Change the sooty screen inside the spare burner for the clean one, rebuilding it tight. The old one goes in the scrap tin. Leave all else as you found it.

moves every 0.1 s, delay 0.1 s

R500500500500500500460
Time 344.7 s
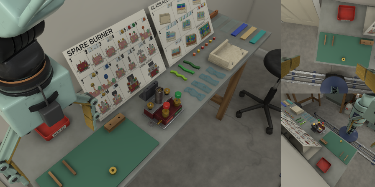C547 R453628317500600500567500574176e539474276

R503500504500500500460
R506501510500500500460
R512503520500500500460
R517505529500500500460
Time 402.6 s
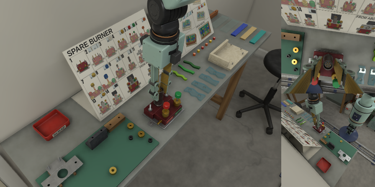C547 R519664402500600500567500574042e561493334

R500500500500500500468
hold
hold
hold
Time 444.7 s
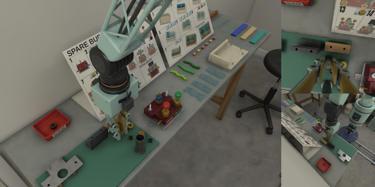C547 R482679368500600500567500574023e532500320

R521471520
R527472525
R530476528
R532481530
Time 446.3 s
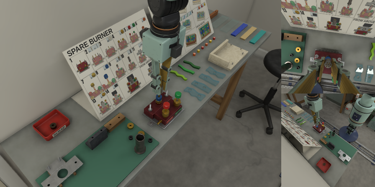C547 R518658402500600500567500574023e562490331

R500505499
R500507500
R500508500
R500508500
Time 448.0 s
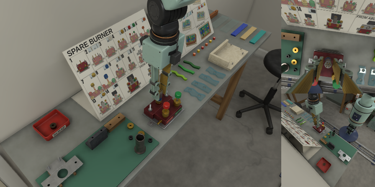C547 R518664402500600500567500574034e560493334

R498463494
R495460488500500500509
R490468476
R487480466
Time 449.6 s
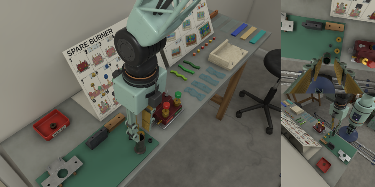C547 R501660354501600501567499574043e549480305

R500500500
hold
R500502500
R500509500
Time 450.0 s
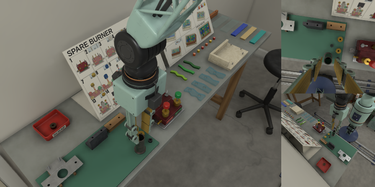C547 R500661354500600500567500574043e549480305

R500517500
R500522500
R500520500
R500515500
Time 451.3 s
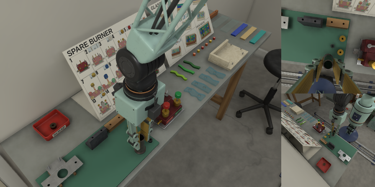C547 R500671354500600500567500574032e544486311

hold
hold
hold
R501491503
R502481507
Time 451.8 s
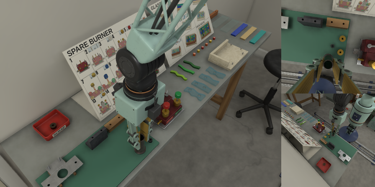C547 R500671354500600500567500574031e544486311

R506471515
R510468525
R514467534
R515469540
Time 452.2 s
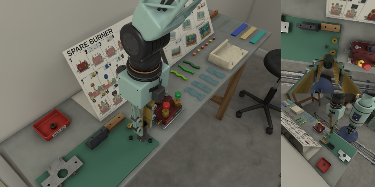C547 R503659362500600500567500574031e551481309

R517473544
R518476546
R518479547
R517482547
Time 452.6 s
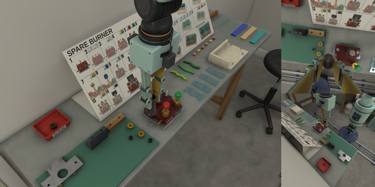C547 R511647381499600499567501574031e560479314

R516487544
R515491538
R511499529
R507504519
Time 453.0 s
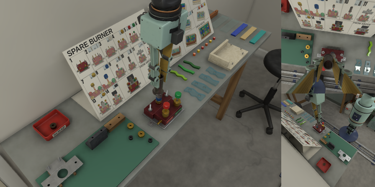C547 R517642399500600499567501574031e566482322

R503504510
R501501503
hold
hold
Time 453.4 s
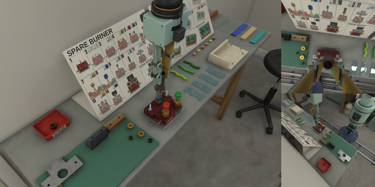C547 R519643402500600500567500574031e566483325

R500502499
R500505499
R499507500
R499509500
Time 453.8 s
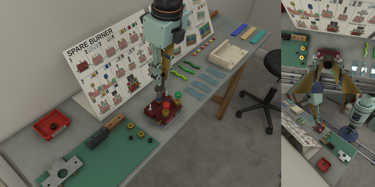C547 R519645402500600500567500574031e566484325

R500514500
R500521500
R500524500
R500525500
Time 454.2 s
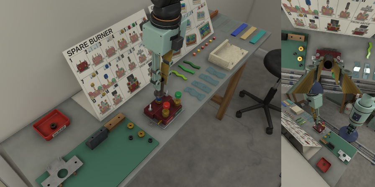C547 R519652402500600500567500574031e564487328

R501524499
R500522500
R500516500
R500508500
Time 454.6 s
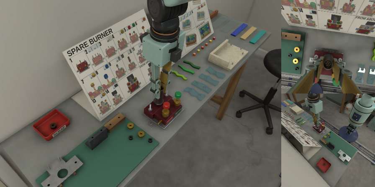C547 R519663402500600500567500574031e561492333

R500502499
R500501500
R500501500
hold
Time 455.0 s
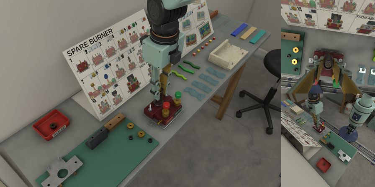C547 R519664402500600500567500574031e560493334

R500502500500500500512
hold
hold
hold
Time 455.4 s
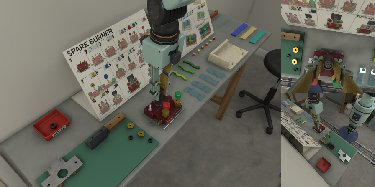C547 R519664402500600500567500574043e560493334

R500497500
R500487500
R500474499
R496461496
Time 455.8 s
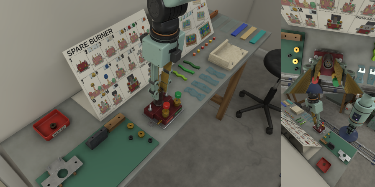C547 R519661402500600500567500574044e561492333

R490455492500500500540
R479463482500500500540
R469476473499500499540
R461490467499500499540
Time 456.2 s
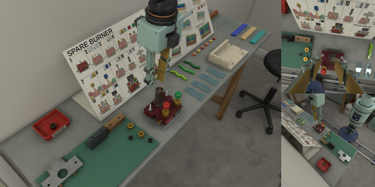C547 R512644396499600501567500574055e563483323

R459498466499500500540
R460503465499500500540
R460507466499500500540
R460510466499500501538
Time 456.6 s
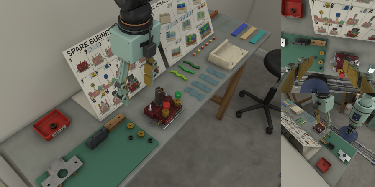C547 R495643382501600501567499574113e555482314

R460512466
R461514466
R461516466
R461516467
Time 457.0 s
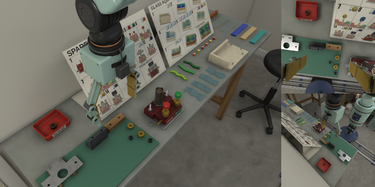C547 R478649367501600501567499574143e544484308

R461517467
R462520467
R463521468
R463522468
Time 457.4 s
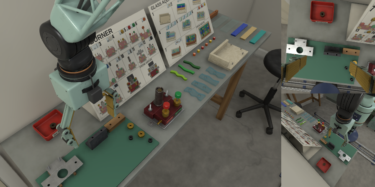C547 R462656352501600501567499574143e531490302

R463523469
R464526469
R466527471
R470528475
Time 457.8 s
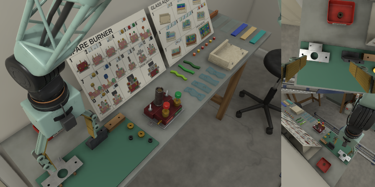C547 R446667339501600500567499574143e519497297

R476527479
R484524486
R491519492
R497511497
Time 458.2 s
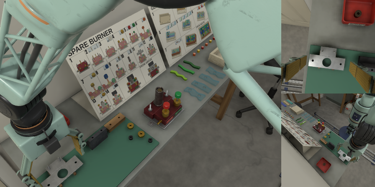C547 R437678331501600500567499574143e508506294

R500504500
hold
hold
R499504500
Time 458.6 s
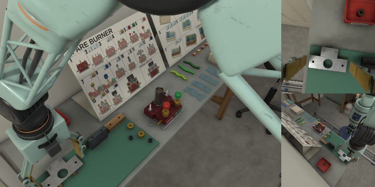C547 R437680330500600500567500574143e507507294

R499507501
R500509501
R501507500
hold
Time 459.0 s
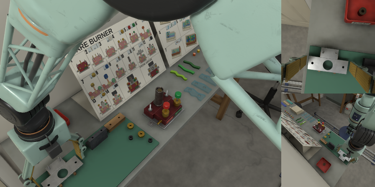C547 R437682331500600500567500574143e506509295

hold
hold
R500500500500500500460
R500501500500500500460
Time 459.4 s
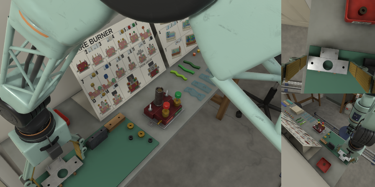C547 R437683330500600500567500574143e506509295

R500500500500500500460
R500500500500500500460
R499500500500500500490
R499500500500500500490
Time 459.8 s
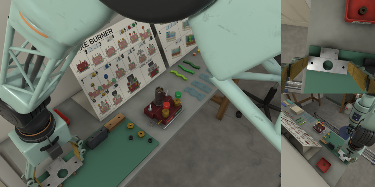C547 R437683330500600500567500574131e506509295

R500500500500500500490
hold
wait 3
R500490500
R501480502
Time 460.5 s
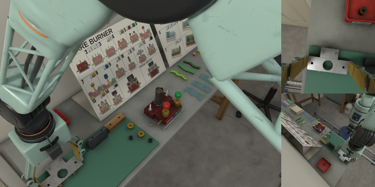C547 R436683330500600500567500574131e506509295

R509470508
R517467515
R527469523
R533475529
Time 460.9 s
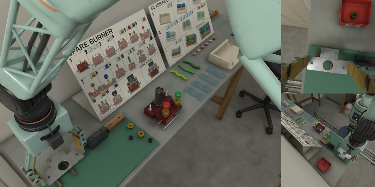C547 R440672334499600501567500574131e512502295

R536482533
R538484534
R538488534
R538490534
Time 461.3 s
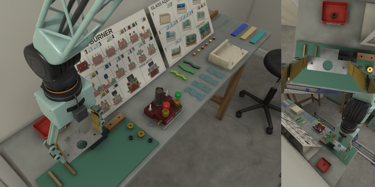C547 R455663347499600500567501574131e525494301

R539491535
R539492535
R539493535
R539494535
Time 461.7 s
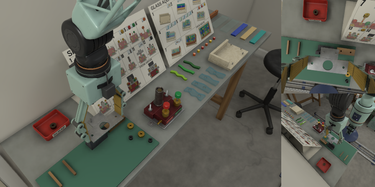C547 R472658362499600499567501574131e536490309

R540495535
R540496535
R540497535
R540497535
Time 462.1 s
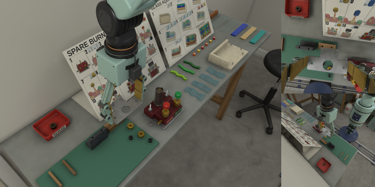C547 R489656378499600499567502574131e546488317

R539498535
R538499535
R536500533
R531501528
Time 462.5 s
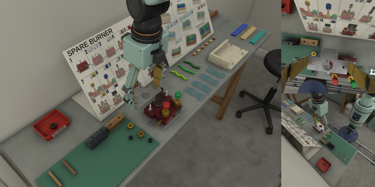C547 R506656393499600499567502574131e556488325

R524503521
R516504515
R508503507
R502502502
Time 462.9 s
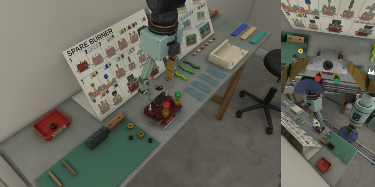C547 R517656403499600499567501574131e562490331

hold
hold
hold
R500502500
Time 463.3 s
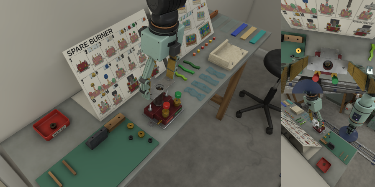C547 R517657403500600500567500574131e562490331

R500504500
R499505500
R499504499
R500504499
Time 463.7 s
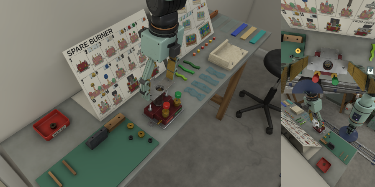C547 R517658403500600500567500574131e561491332

R501503500
R500502500
hold
hold
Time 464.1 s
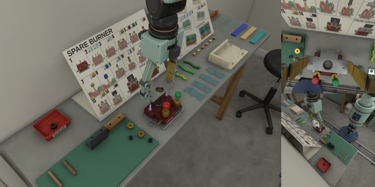C547 R517660403500600500567500574131e561492333

hold
R500509500
R500519500
R500525501
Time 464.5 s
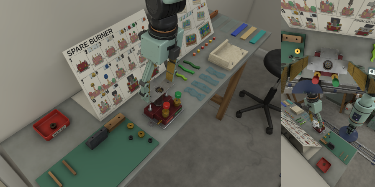C547 R517661403500600500567500574131e561492333

R501524500
R501523500
R500522500
R500516500
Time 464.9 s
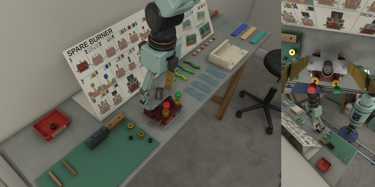C547 R517672403500600500567500574131e558498338

R500509500
hold
hold
R500501500
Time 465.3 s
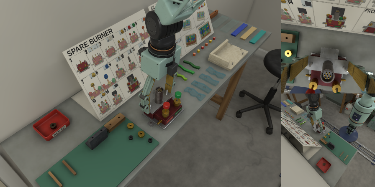C547 R517677403500600500567500574131e556500340

hold
R500501500500500500512
hold
hold
hold
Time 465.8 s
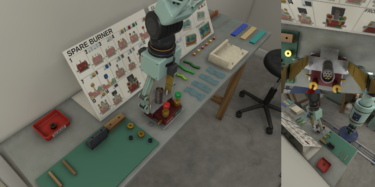C547 R517677403500600500567500574139e556500340

R500498500
R500487499
R499474496500499500500
R498461488500495500500
